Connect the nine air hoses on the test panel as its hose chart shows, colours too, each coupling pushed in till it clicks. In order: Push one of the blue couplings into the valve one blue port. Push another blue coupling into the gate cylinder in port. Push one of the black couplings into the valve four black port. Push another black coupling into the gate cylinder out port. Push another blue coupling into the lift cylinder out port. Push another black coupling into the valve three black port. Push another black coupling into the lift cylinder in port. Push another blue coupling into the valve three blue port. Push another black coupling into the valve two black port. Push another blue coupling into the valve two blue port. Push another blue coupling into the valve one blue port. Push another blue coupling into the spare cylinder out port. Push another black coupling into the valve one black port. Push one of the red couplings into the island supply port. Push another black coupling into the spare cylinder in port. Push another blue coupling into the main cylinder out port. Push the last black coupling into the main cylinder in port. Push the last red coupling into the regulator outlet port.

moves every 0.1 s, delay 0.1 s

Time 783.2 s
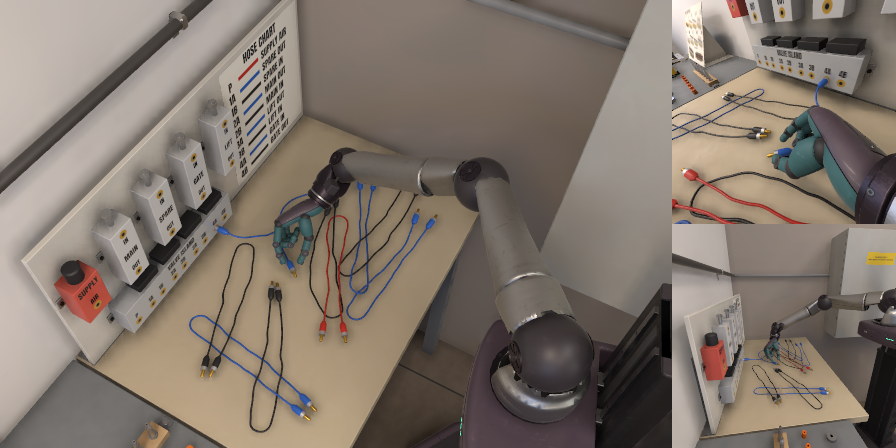C553 R476810459497571429400500503012t515528624i515566626m507544574r490540566l479539560e567735449

hold
hold
hold
hold
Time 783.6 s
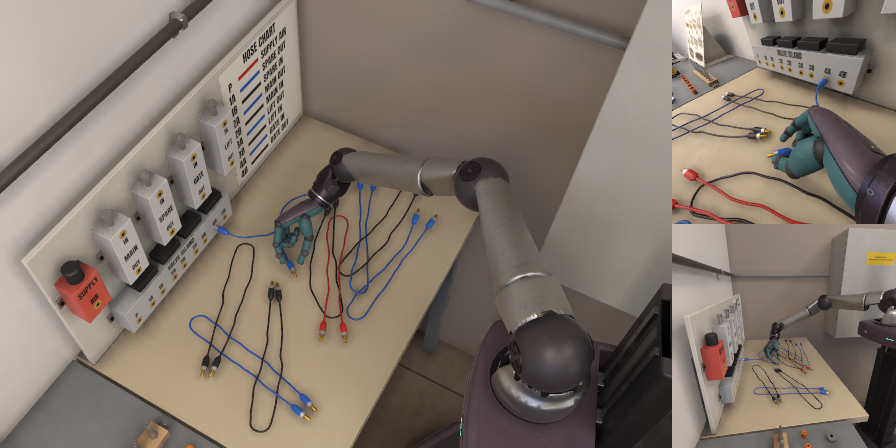C553 R476810459497571429400500503012t515528624i515566626m507544574r490540566l479539560e567735449

hold
hold
hold
hold
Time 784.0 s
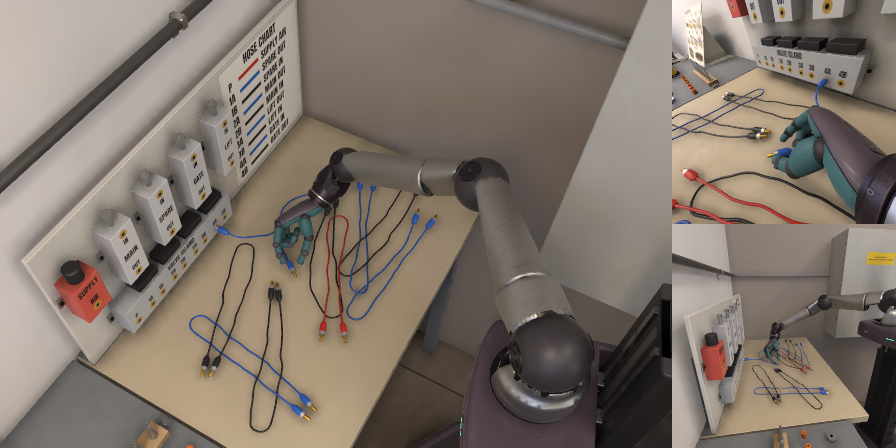C553 R476810459497571429400500503012t515528624i515566626m507544574r490540566l479539560e567735449

hold
hold
hold
hold
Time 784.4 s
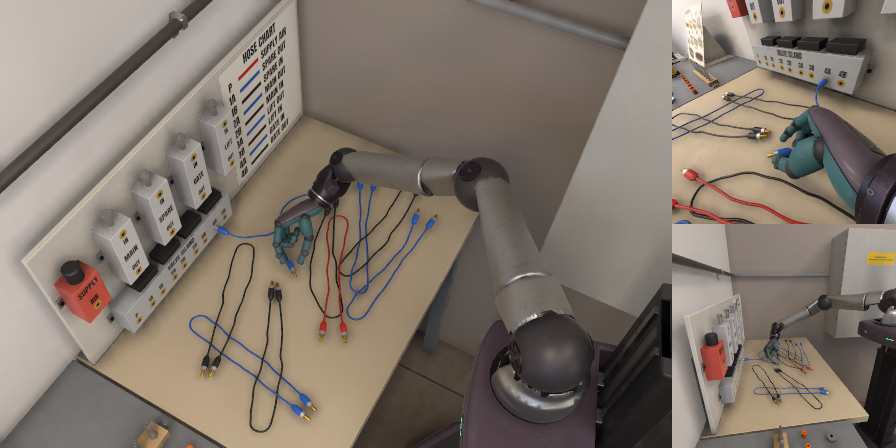C553 R476810459497571429400500503012t515528624i515566626m507544574r490540566l479539560e567735449

hold
hold
hold
hold
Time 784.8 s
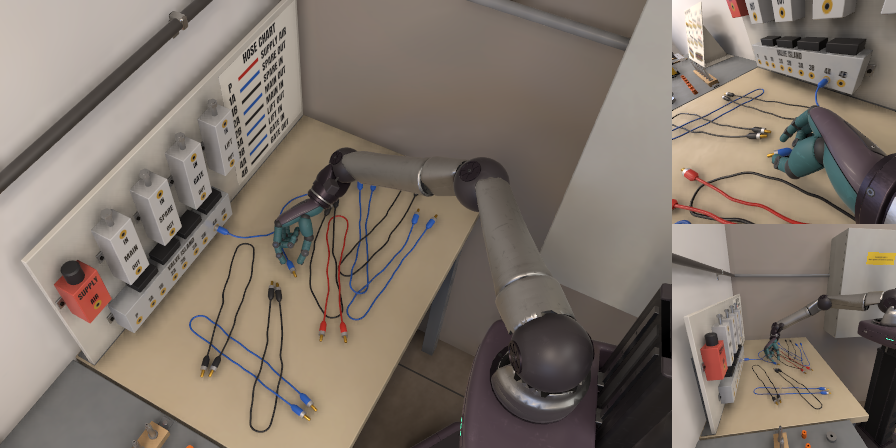C553 R476810459497571429400500503012t515528624i515566626m507544574r490540566l479539560e567735449

hold
hold
hold
R498503498500495500500
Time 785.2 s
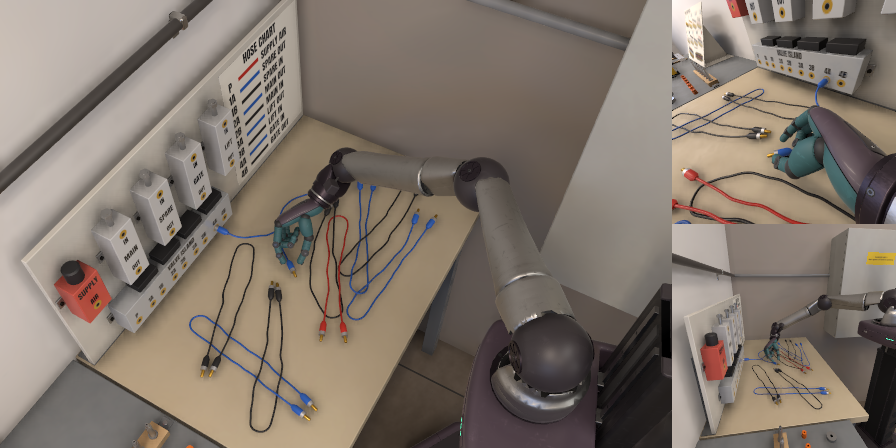C553 R476810459497571429400500503012t515528624i515566626m507544574r490540566l479539560e567735449

R496507498501489500500
R495512497502485500500
R495513497502484500500
R498512497501488500500
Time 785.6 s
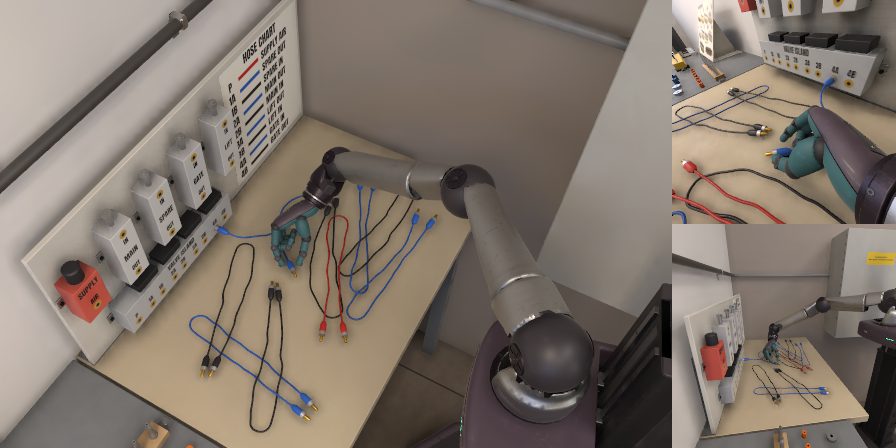C553 R475813459505572430400500493012t515528624i515566626m507544574r490540566l479539560e561738447

R499508498
R500505498
hold
hold
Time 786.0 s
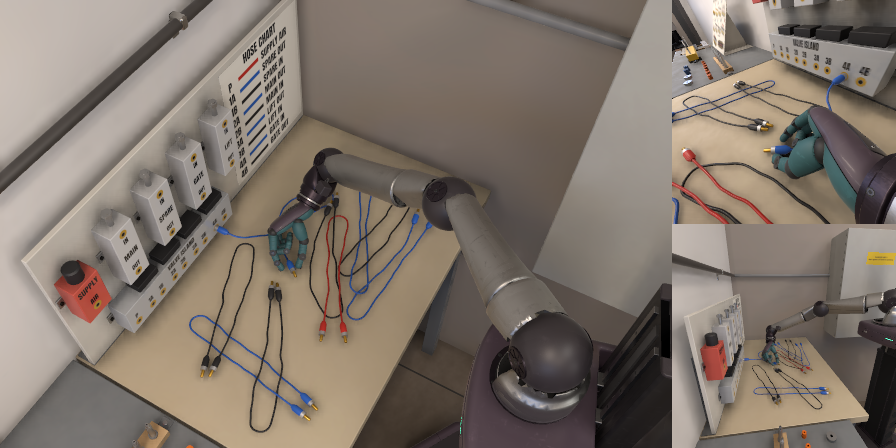C553 R475815458510572431401500485012t516528624i515566626m507544574r490540566l479539560e553743444

Rt499499500
R501501498i500499499
hold
hold
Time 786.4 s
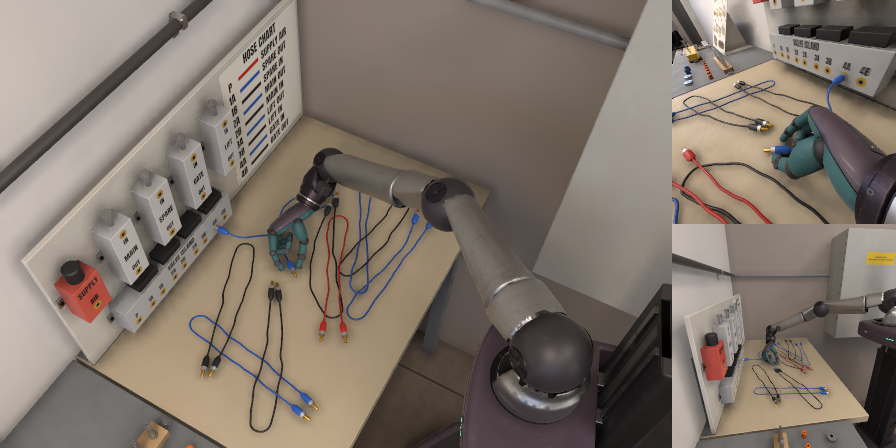C553 R475815458510572431401500485012t516528624i515566625m507544575r490540566l479539560e552743444

Rt499500500
Rt499504499i500496499m500500498r500500499l500500499
Rt500509498i501491498m500500497r500500497l501500497
Rt500512497i501489497m500500497
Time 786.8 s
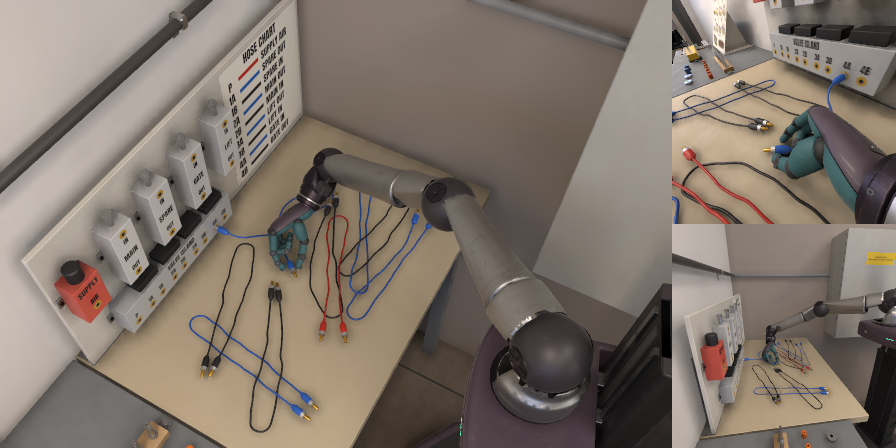C553 R475815458511572431401500485009t516530624i516563624m507544573r490540565l478539559e552743444

Rt498496501i499505501m499500502r500500502l500500501
Rt499497501i500504501m499500502r500500503
Rt499502500i500498500m499500500r500500501l500500501
Rt500508498i501492498m500500497r500500497l501500497
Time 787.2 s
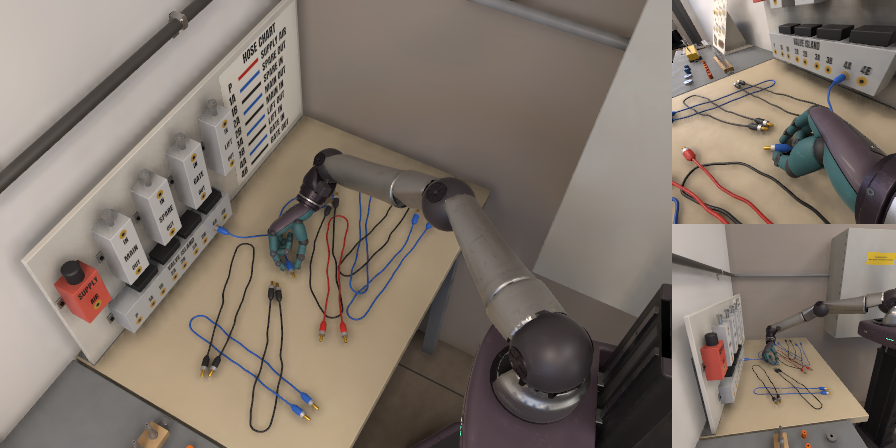C553 R475815458510572431401500485006t516532623i516562624m506544574r490540566l479539559e553743444

Rt500509498i501491498l501500497
Rt499507498i501494498m501500497r500500497
Rt499505499i500496499m500500497r500500497l500500498
Rt499506498i501494498m500500497l500500498
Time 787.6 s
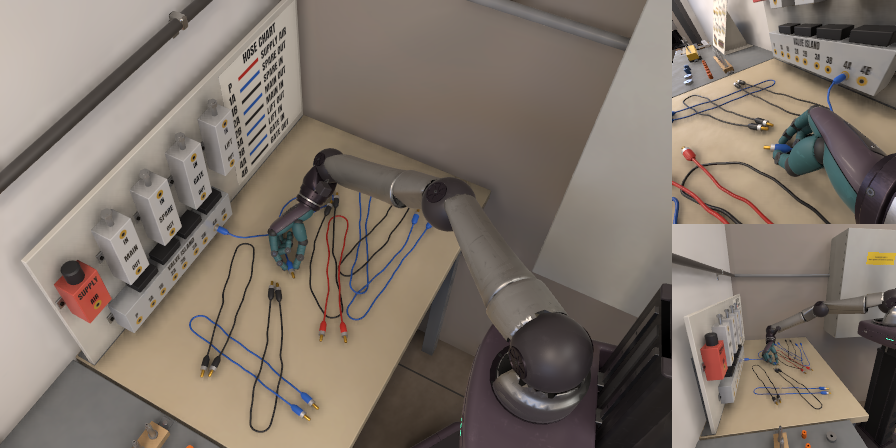C553 R475815458511572431401500485002t517534623i516559624m506544570r490540562l479539556e553743444

Rt499508498i501493498m500500497r500500497l500501498
Ri501492498m500500497r500500497l501501498
Rt499507498i501493498m500500497l500501498
Rt499508498i501492498m500500497r500501498l500501498
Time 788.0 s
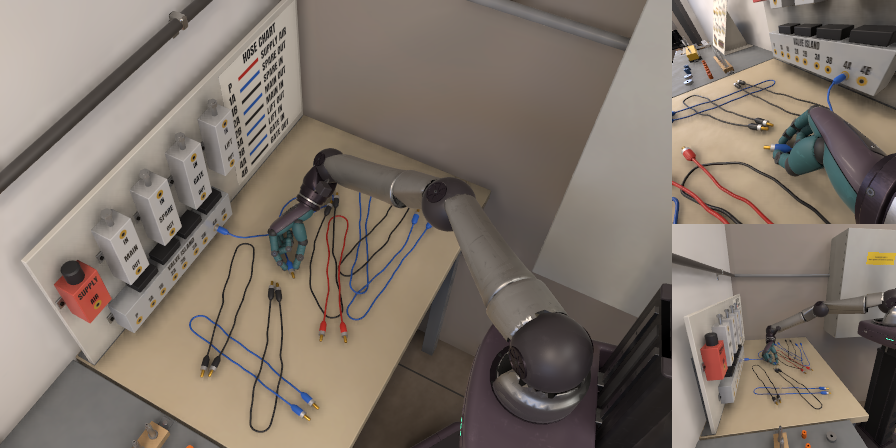C553 R475815458510572431401500485002t517535623i516559624m506544566r491540559l479540553e553743444

hold
Rt499509497i501491497m500501498l500501499
Rt499510497r499501499l500501499
hold
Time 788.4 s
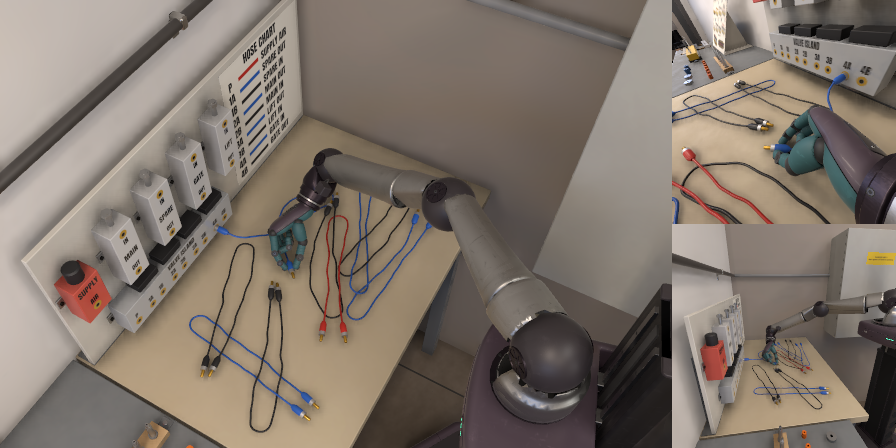C553 R475815458510572431401500485002t517535624i516558624m506545563r491541557l478541552e553743444

hold
Rr500502499
hold
hold
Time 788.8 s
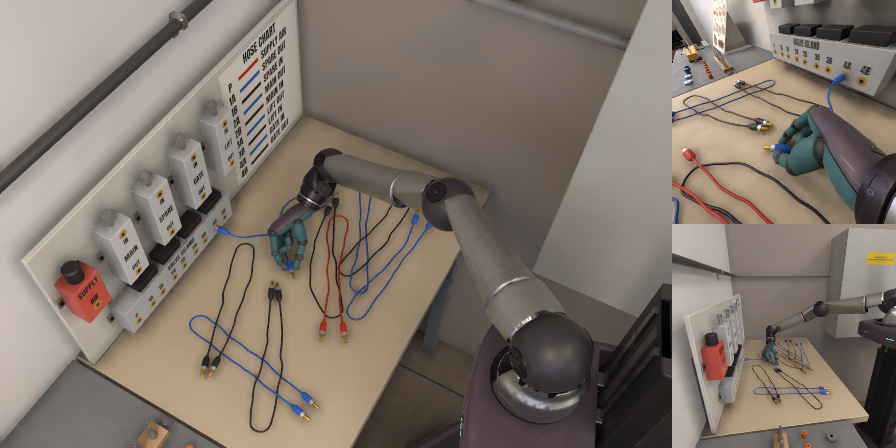C553 R475815458510572431401500485002t517535624i516558624m506545563r490542556l478542551e553743444

hold
hold
hold
hold
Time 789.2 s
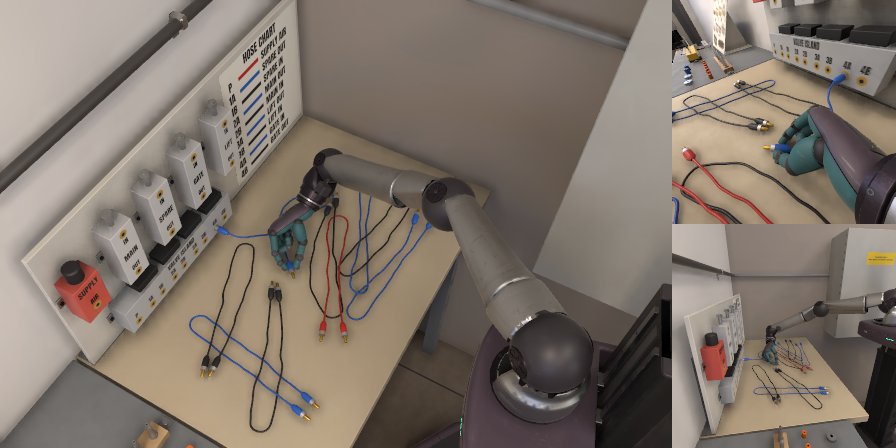C553 R475815458510572431401500485002t517535624i516558624m506545563r490543556l478542551e553743444

hold
hold
hold
hold
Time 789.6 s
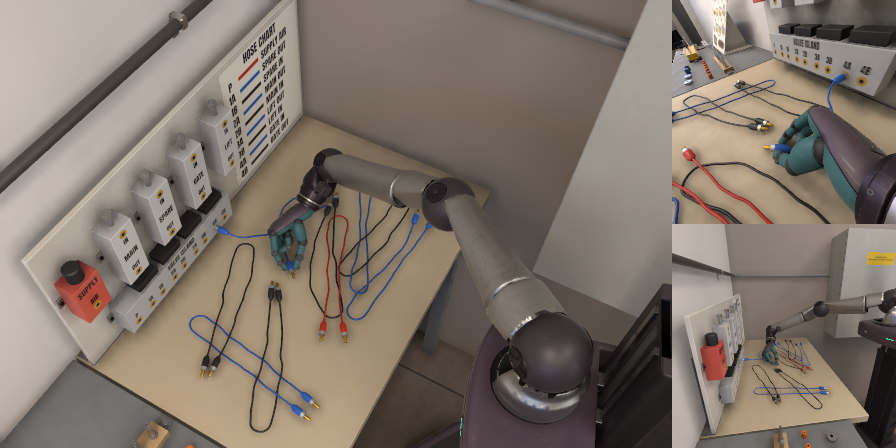C553 R475815458510572431401500485002t517535624i516558624m506545563r490543556l478542551e553743444

hold
hold
hold
hold
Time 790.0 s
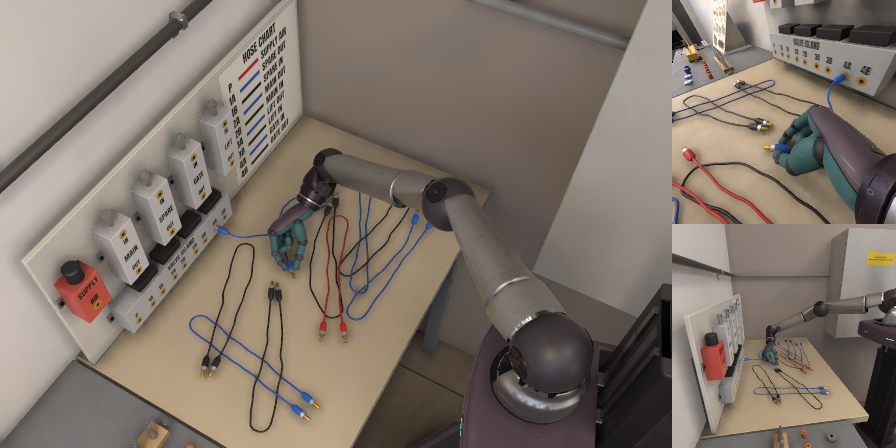C553 R475815458510572431401500485002t517535624i516558624m506545563r490543556l478542551e553743444

hold
hold
hold
hold
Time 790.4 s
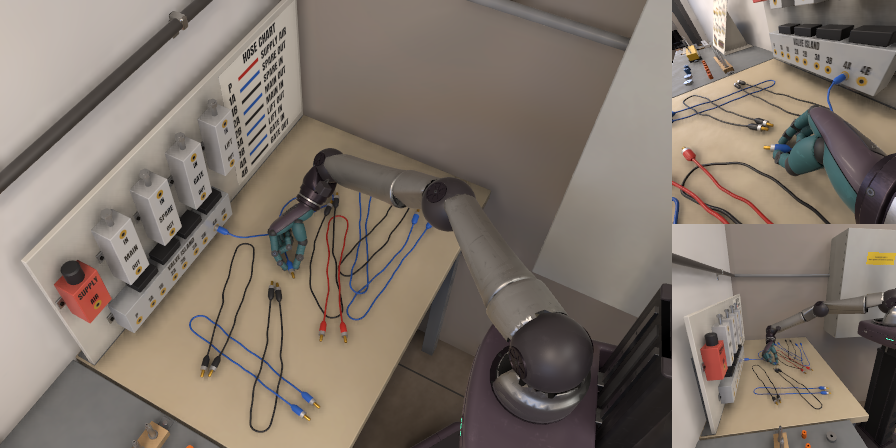C553 R475815458510572431401500485002t517535624i516558624m506545563r490543556l478542551e553743444

hold
hold
hold
hold
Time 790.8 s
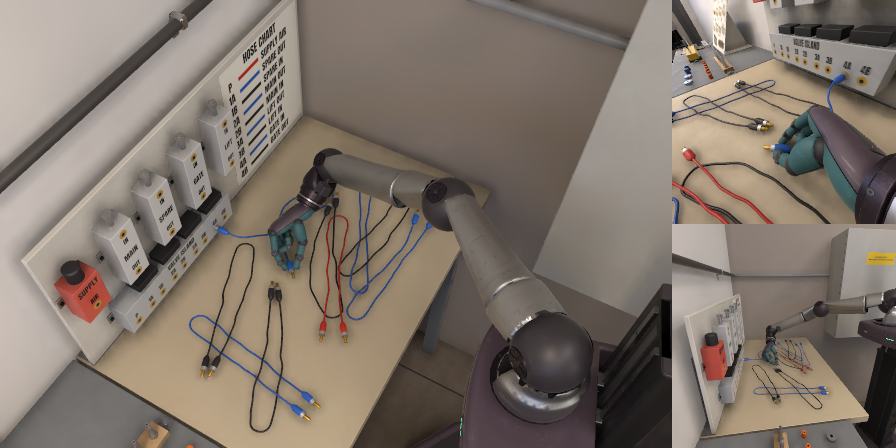C553 R475815458510572431401500485002t517535624i516558624m506545563r490543556l478542551e553743444

hold
hold
hold
hold
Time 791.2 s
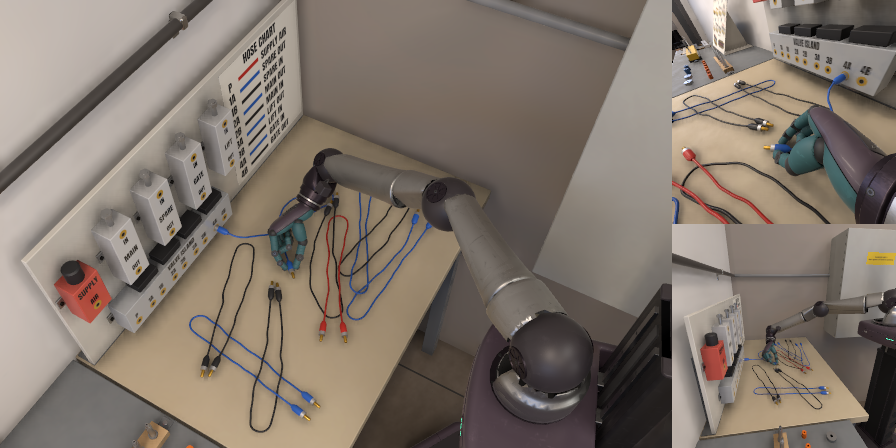C553 R475815458510572431401500485002t517535624i516558624m506545563r490543556l478542551e553743444

hold
hold
hold
hold
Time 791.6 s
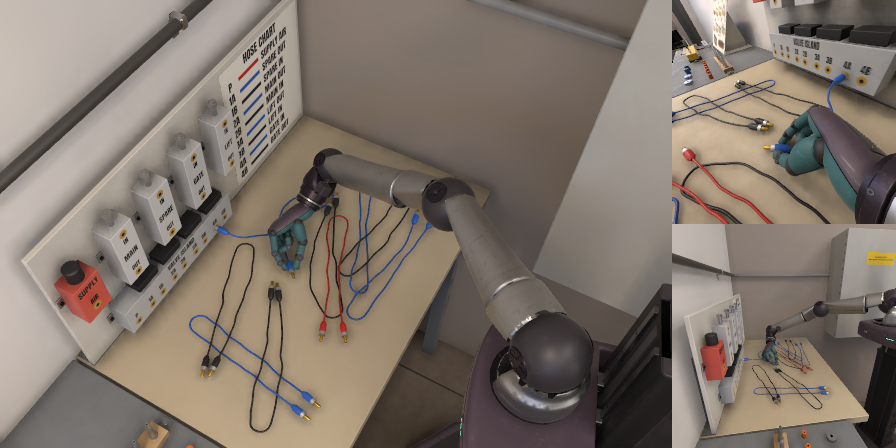C553 R475815458510572431401500485002t517535624i516558624m506545563r490543556l478542551e553743444

hold
hold
R500490499502502500500
R500481499504506501500t500512496i502489496
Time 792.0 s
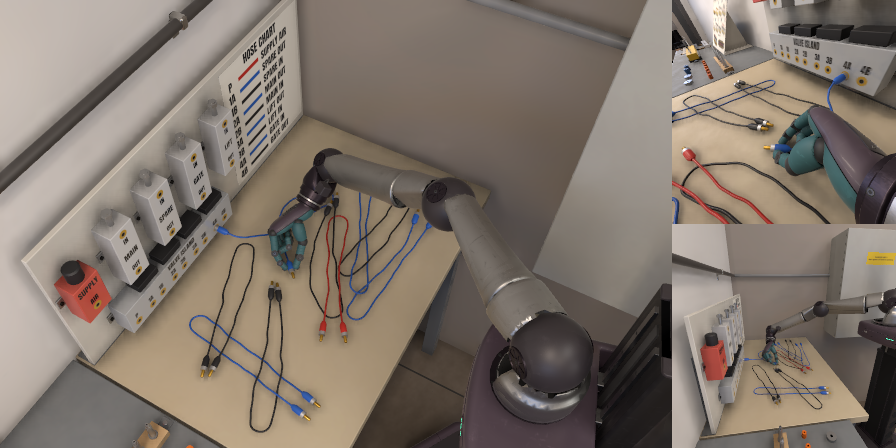C553 R475815458510572431401500485002t517535624i516558624m506545563r490543556l478542551e553743444

R499474498507512501500t500511497i501491497
R500474497510517501500t501506499i501495499
R500478496511521500500t500504499i500497499
R500482495512523500500t500506498i501494498r500500501e546456507
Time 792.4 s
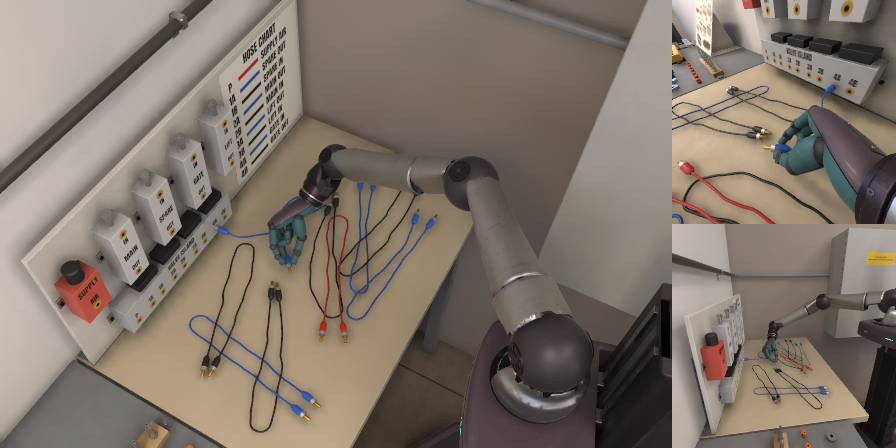C553 R474809458502577436400500497002t516535624i516559625m506545563r490543556l478542551e562733448

R499486495512525499500t500504499i501495499
R499488496512525498500t500506498i501494498
R499490496511525498500t500505499i500496499
R500492497510525497500i500495499m500500501
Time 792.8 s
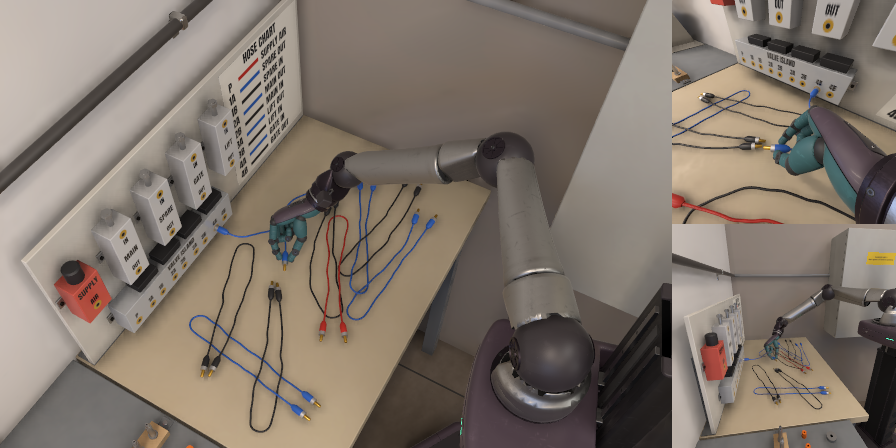C553 R473805458488584447403500522003t516534624i516559625m506545563r490543557l478542551e574719449

R500494497509526497500l500499501
R500495497509526496500t501506498r500499501
R500495497508526496500t501507498i501493498m500500501
R501495497508526496500
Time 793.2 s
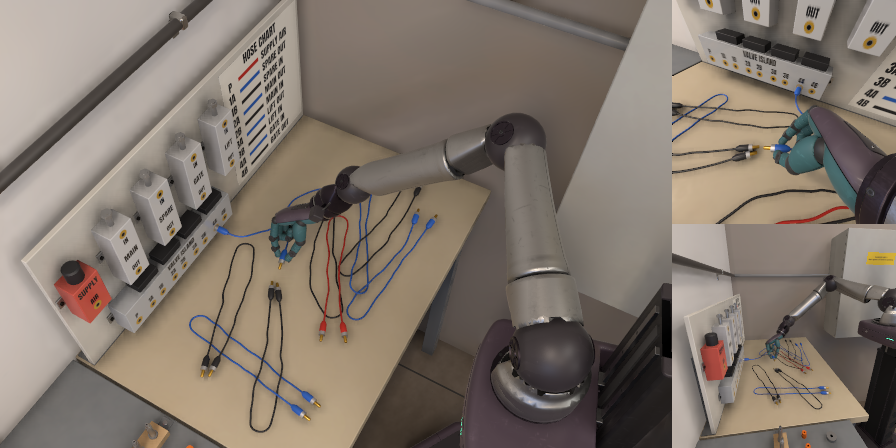C553 R472804458479589460412500548002t516535624i516559625m507545564r490542557l478541552e576706447

R502496498506526496500t500506499
R503496498505526496500
R504497499504527496500t501508497i502491497r500501499
R505497500504527497500t501507498i501493498
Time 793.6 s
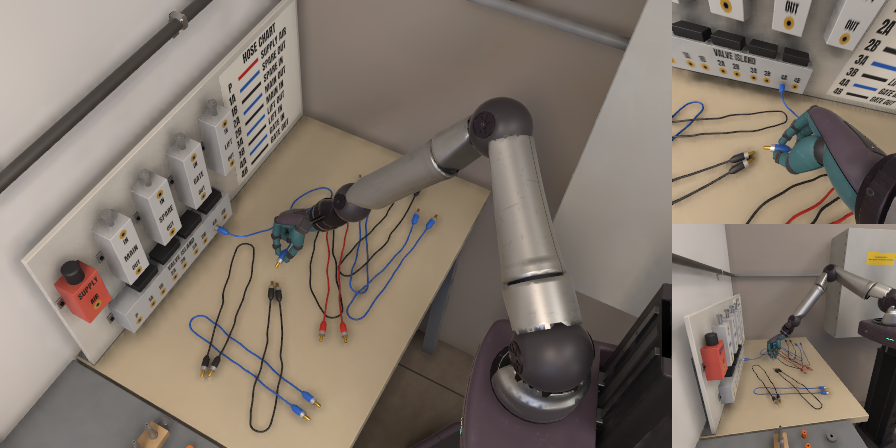C553 R472803457473592472428500570002t516535624i516559625m507545564r490542558l478541552e566692442

R506498501503527498500t501508497i501492497m500500499l501501499
R507499502502527499500t501510497i501490497
R509501502500527500500t501511496i502489496
R510503502499527501500t501513496i502488496r499500499
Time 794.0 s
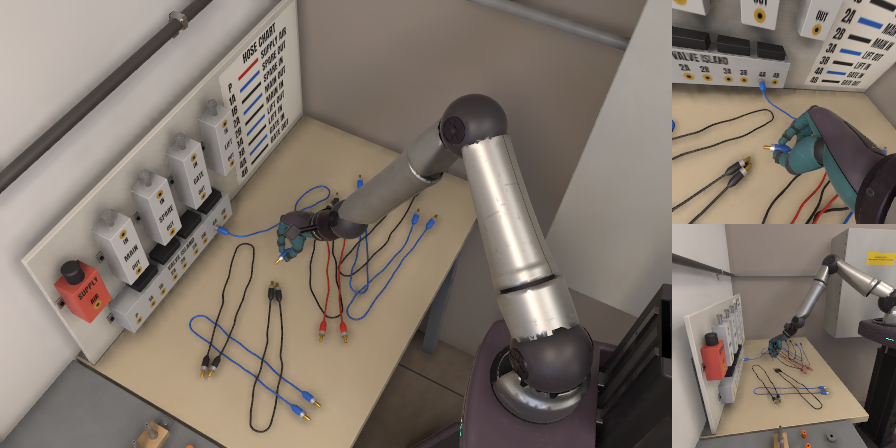C553 R473803458468593483451500587002t516535624i516559625m507545563r490543557l479542551e553682433

R512505502499527503500t501514495i502486495
R514507503499526506500m500500499
R516510503499526508500t501512496i502488496
R518512504499525510500t500508498i501493498
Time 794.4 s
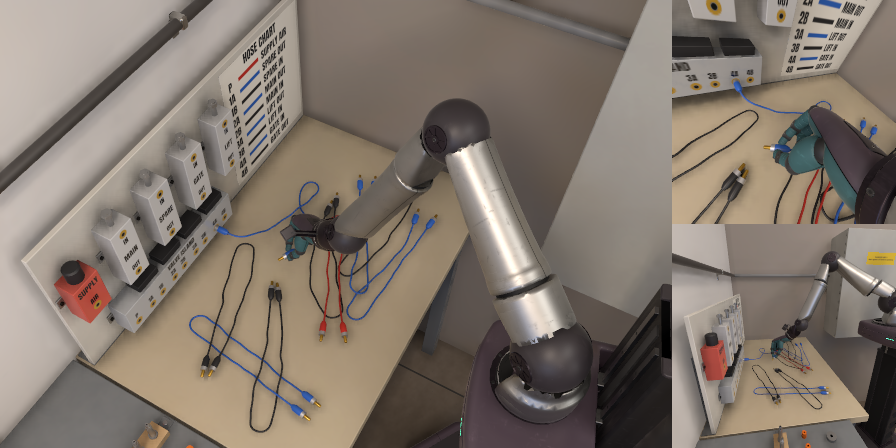C553 R477804460461592491478500597001t516535624i516558625m507545563r489543556l478542551e546680428

R519513503499522511500t500505498i501495498
R518513503499519512500m500500501r500500501
R516511502500515511500m500500502l500499501
R512509502500511509500
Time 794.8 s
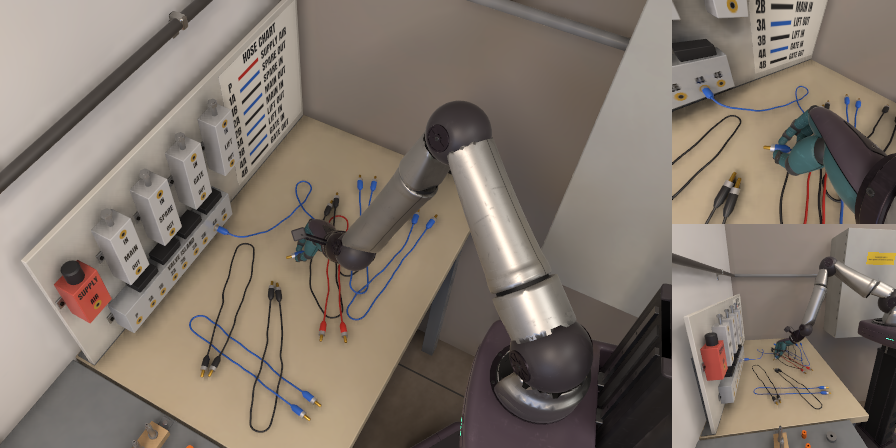C553 R482808461450586501501500600002t516535624i516559625m507545563r490543557l478542551e548686433

R508505501501507506500
hold
hold
hold
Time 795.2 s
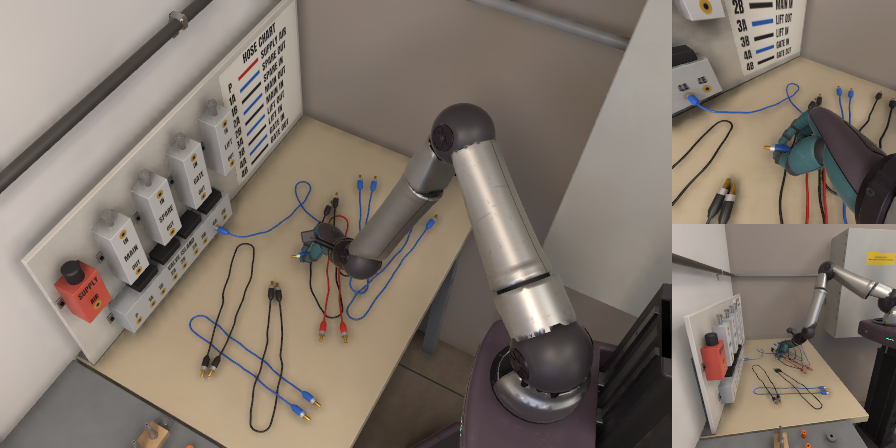C553 R484810462444583505509500600002t516535624i516559625m507545564r490543557l478541552e551690436

hold
hold
hold
hold
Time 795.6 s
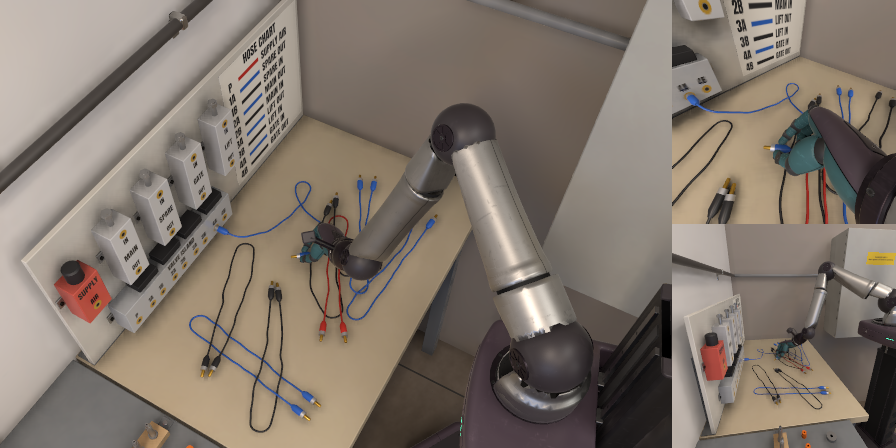C553 R484810462444583505509500600002t516535624i516559625m507545564r490543557l478541552e551690437

hold
hold
hold
hold
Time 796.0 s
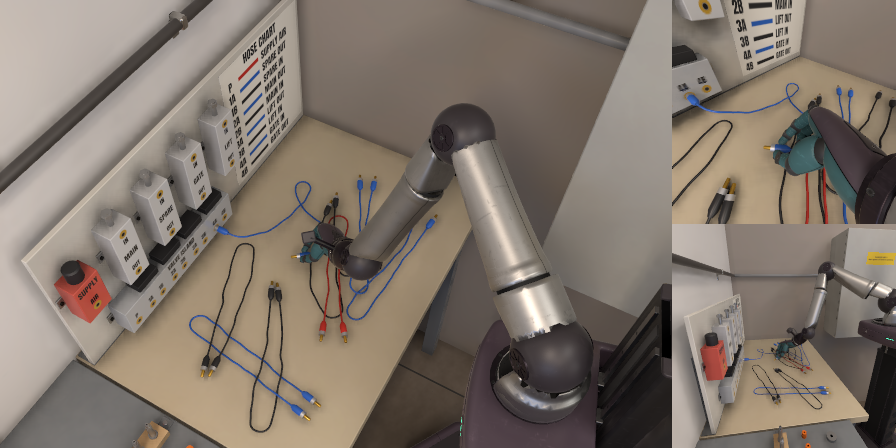C553 R484810462444583505509500600002t516535624i516559625m507545564r490543557l478541552e551690437

hold
hold
hold
hold
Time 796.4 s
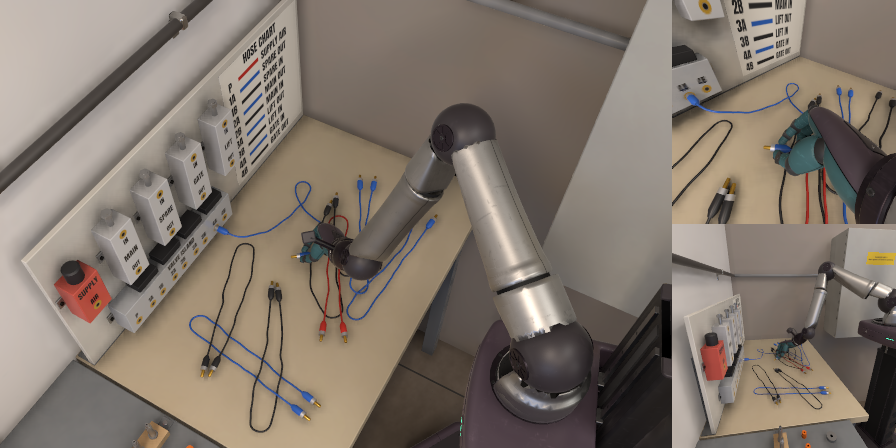C553 R484810462444583505509500600002t516535624i516559625m507545564r490543557l478541552e551690437

hold
hold
hold
Rt501506499
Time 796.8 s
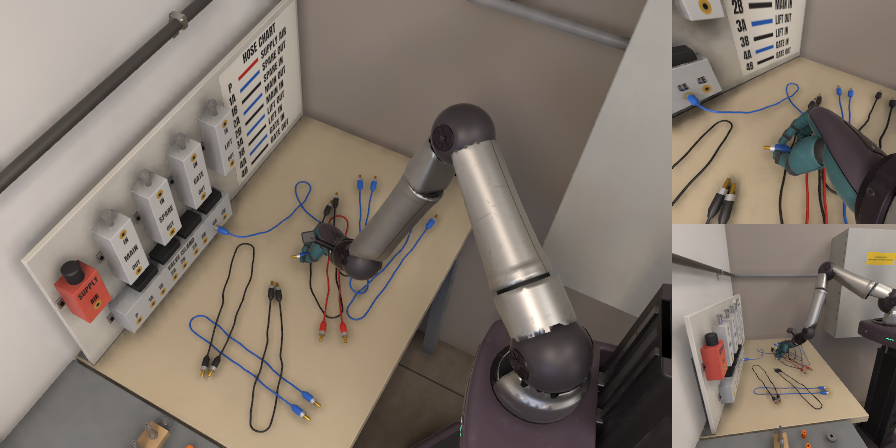C553 R484810462444583505509500600002t516535624i516559625m507545564r490543557l478541552e551690437

hold
hold
hold
hold
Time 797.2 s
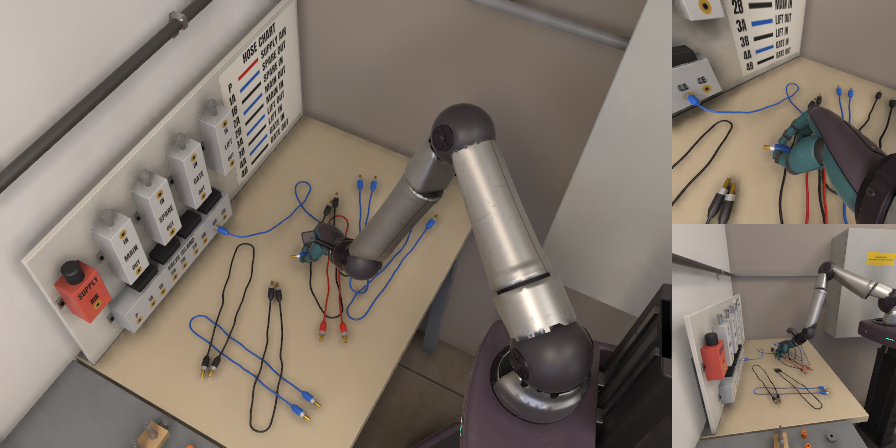C553 R484810462444583505509500600002t517535624i516559625m507545564r490543557l478541552e551690437

hold
hold
hold
hold
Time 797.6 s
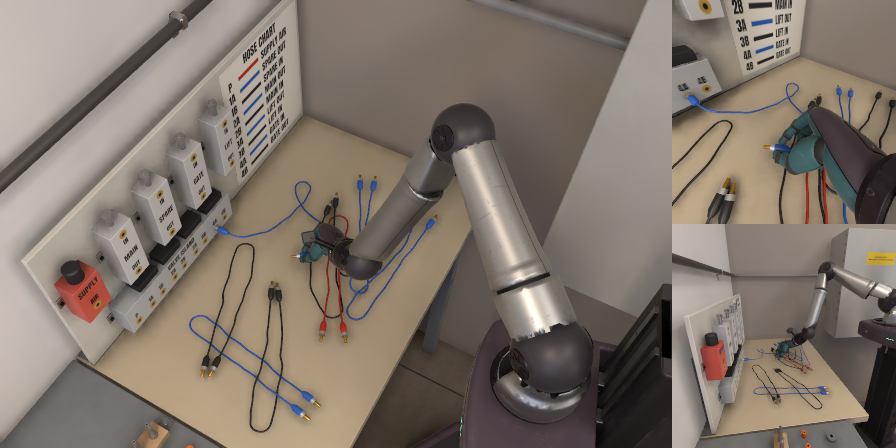C553 R484810462444583505509500600002t517535624i516559625m507545564r490543557l478541552e551690437

hold
hold
hold
hold
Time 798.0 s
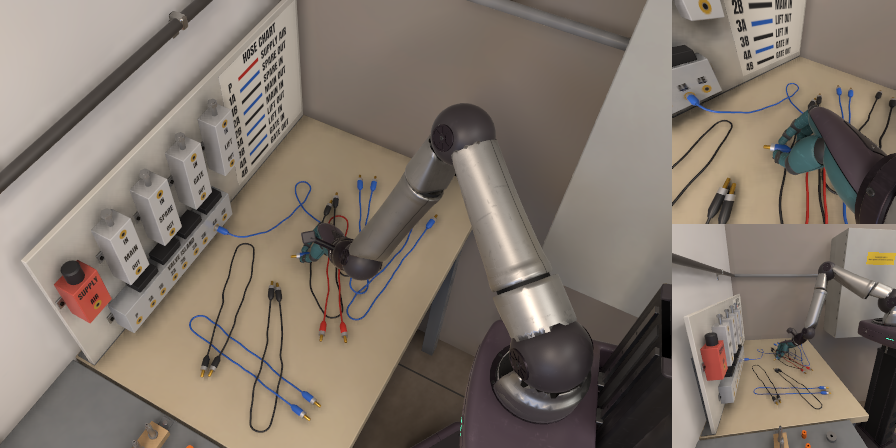C553 R484810462444583505509500600002t517535624i516559625m507545564r490543557l478541552e551690437

hold
hold
hold
hold
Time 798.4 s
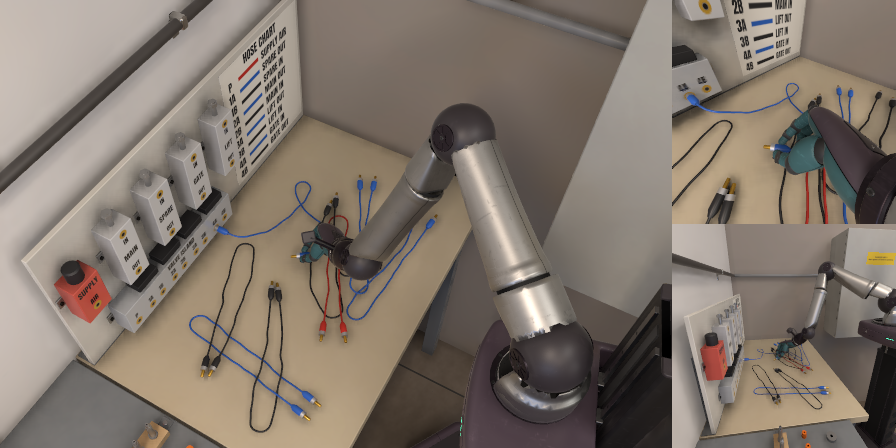C553 R484810462444583505509500600002t517535624i516559625m507545564r490543557l478541552e551690437

hold
hold
hold
hold
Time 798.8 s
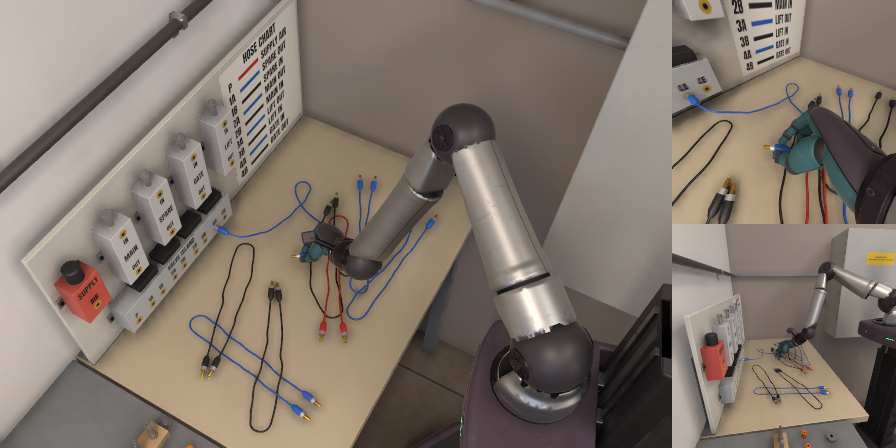C553 R484810462444583505509500600002t517535624i516559625m507545564r490543557l478541552e551690437

hold
hold
hold
hold
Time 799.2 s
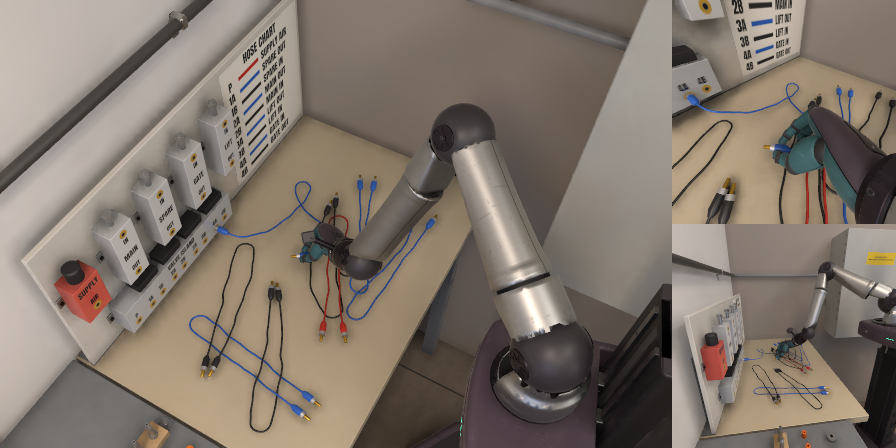C553 R484810462444583505509500600002t517535624i516559625m507545564r490543557l478541552e551690437

hold
hold
hold
hold
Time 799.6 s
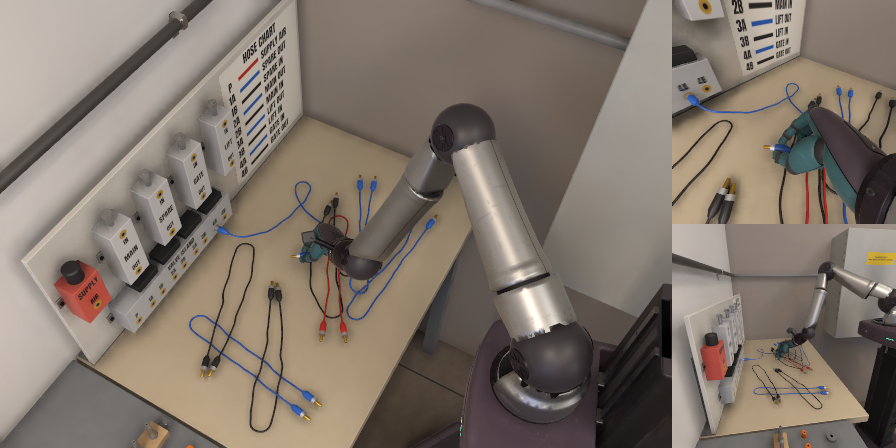C553 R484810462444583505509500600002t517535624i516559625m507545564r490543557l478541552e551690437

R504505499
R508510499t501505499i500496499m500500501r500499501l501500501
R508512500t501504499m500499502
R506509500i500497499r500499502l501500502
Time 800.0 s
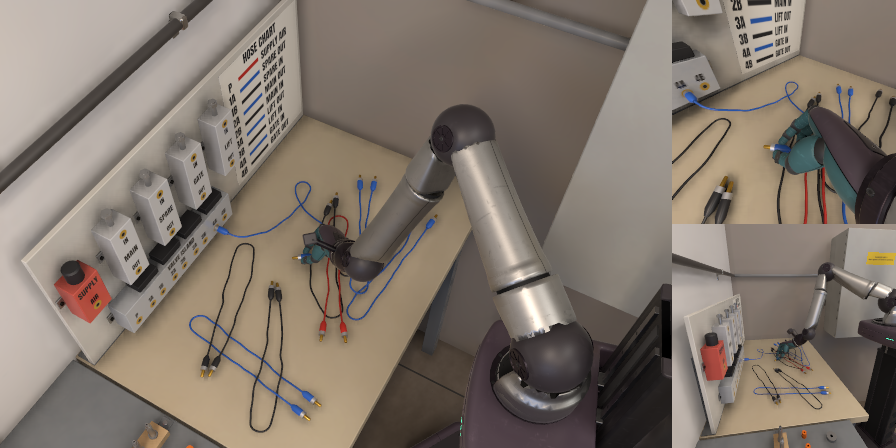C553 R485812462445583505509500600002t517535624i516559625m507545565r490542558l478541553e551691437

R503506500t500503499m500499502e505509505
R502505499e504508504
R501505499e502507503
R501504499
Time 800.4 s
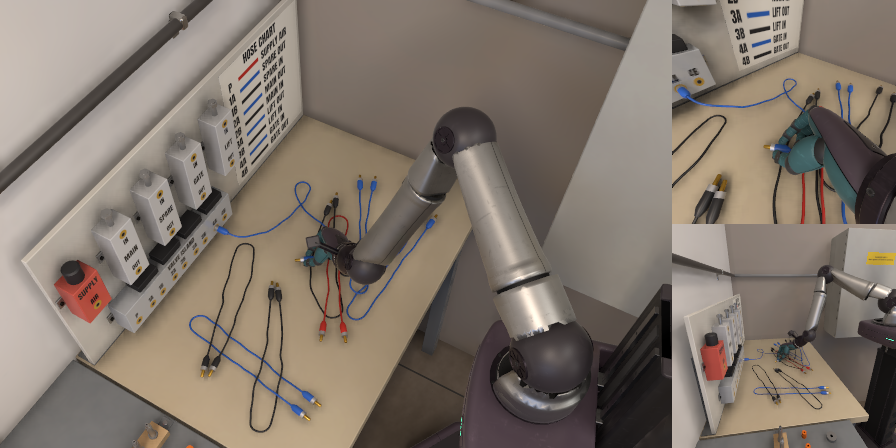C553 R486814462444583505509500600002t517535624i516559625m507543567r490542560l479541554e552694439

hold
hold
R501502499
hold
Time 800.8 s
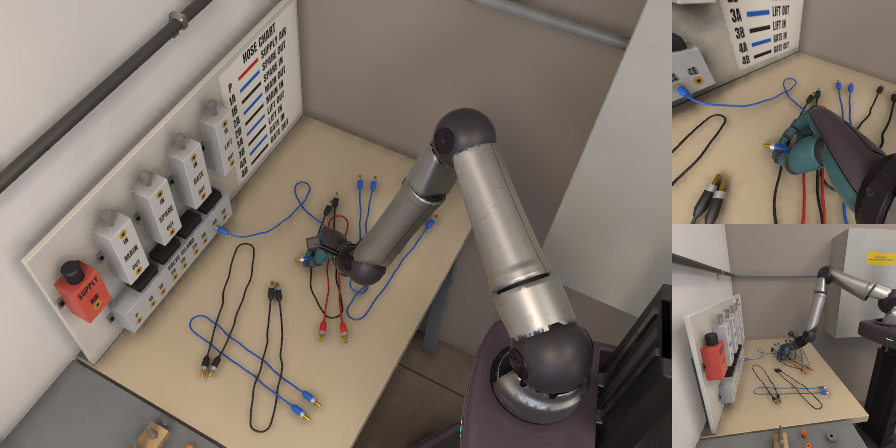C553 R486815462444583505509500600002t518535624i516559625m507543567r490542560l479541554e552695439

hold
Rt499505499i501495499
hold
Rm500501500
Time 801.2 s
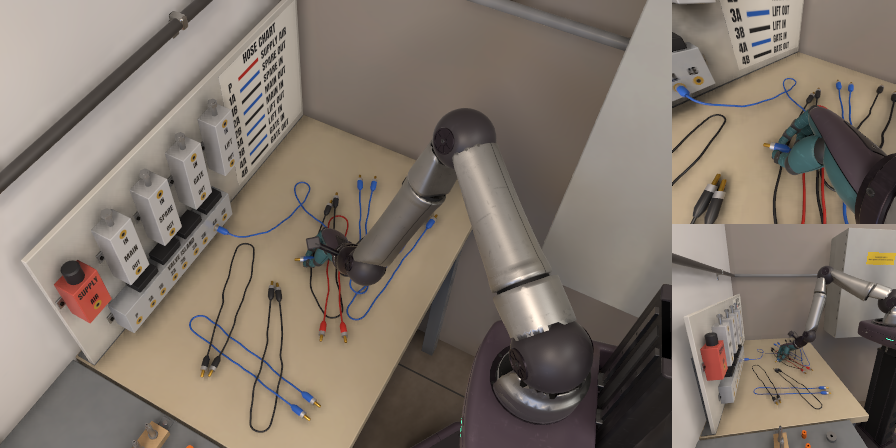C553 R486815462444583505509499600002t518534624i516559625m507543567r490542560l479541554e552695439

Rm500501499r500500499l500500499
hold
hold
hold
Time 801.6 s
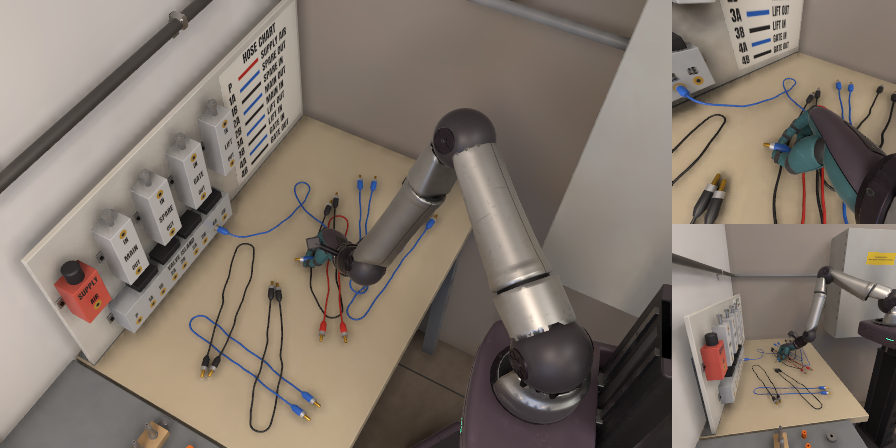C553 R486815462444583505509499600003t518534624i516559625m507544566r490542559l478541553e552695439

hold
hold
hold
hold
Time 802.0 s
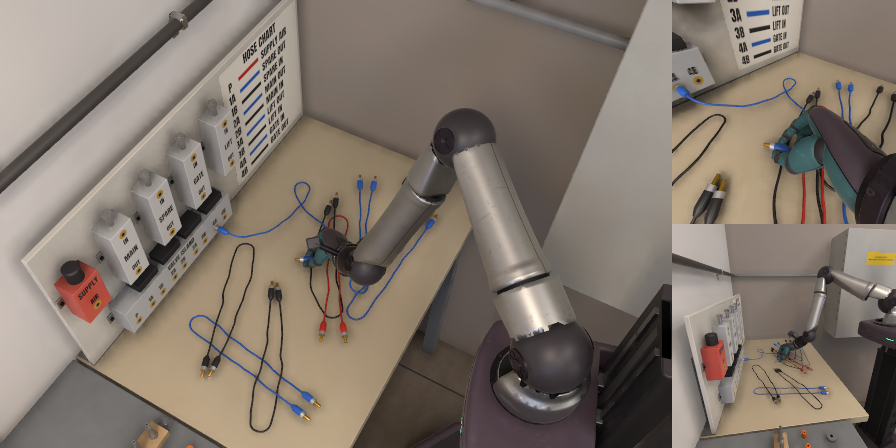C553 R486815462444583505509499600003t518534624i516559625m507544566r490541559l478541553e552695439

Rt498505498
hold
hold
hold
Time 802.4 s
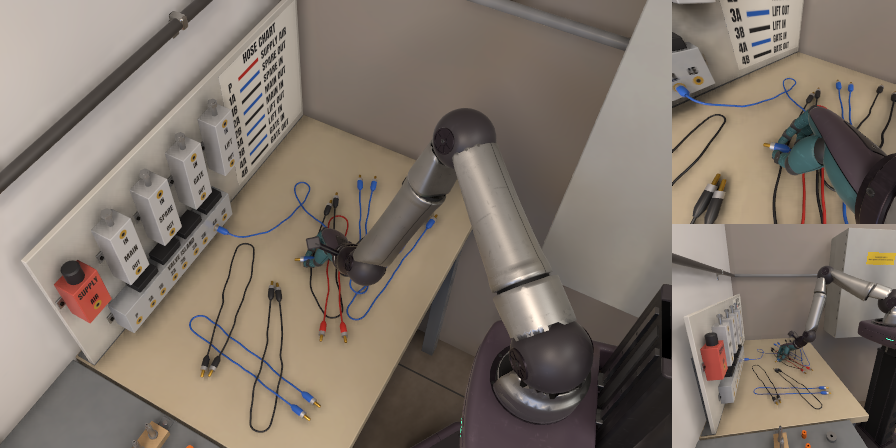C553 R486815462444583505509499600003t517534624i516559625m507544566r490541559l478541553e552695439

hold
hold
hold
hold
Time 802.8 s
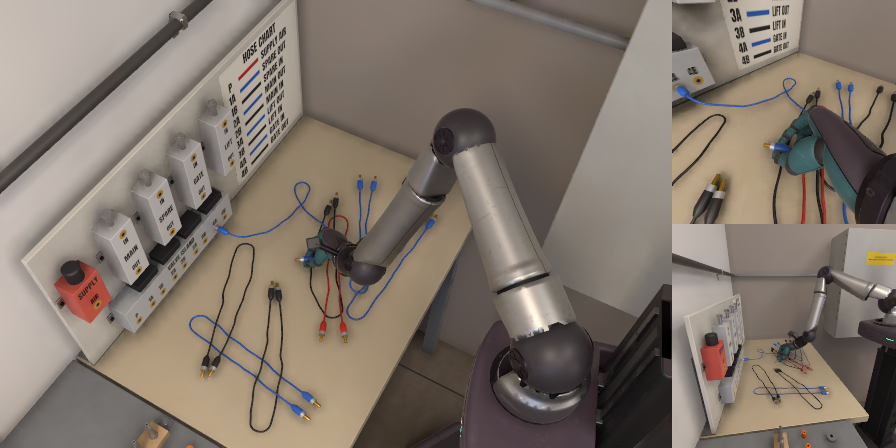C553 R486815462444583505509499600003t517534624i516559625m507544566r490541559l478541553e552695439

hold
hold
hold
hold
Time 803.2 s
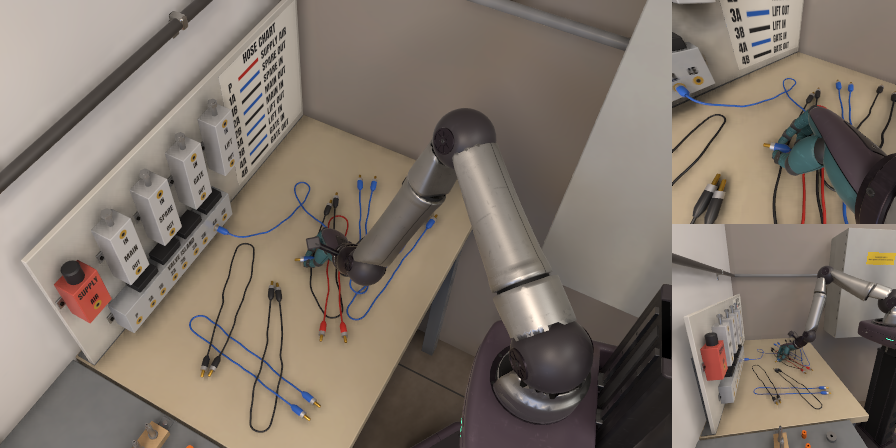C553 R486815462444583505509499600003t517534624i516559625m507544566r490541559l478541553e552695439

hold
hold
hold
hold
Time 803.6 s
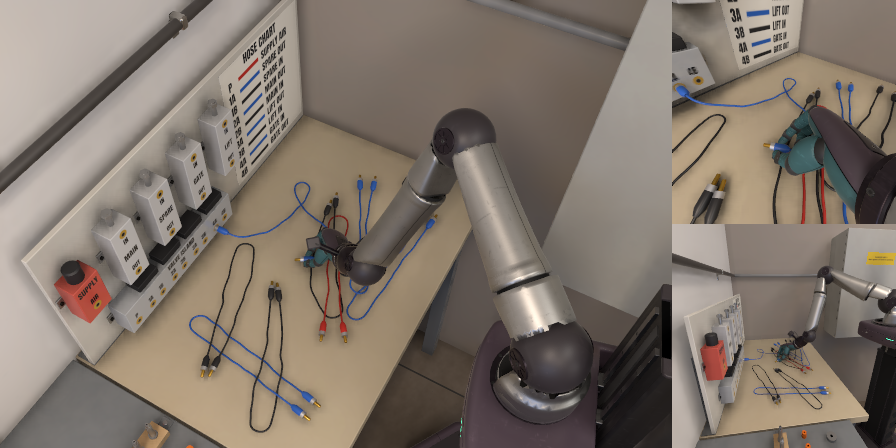C553 R486815462444583505509499600003t517534624i516559625m507544566r490541559l478541553e552695439

hold
hold
hold
hold
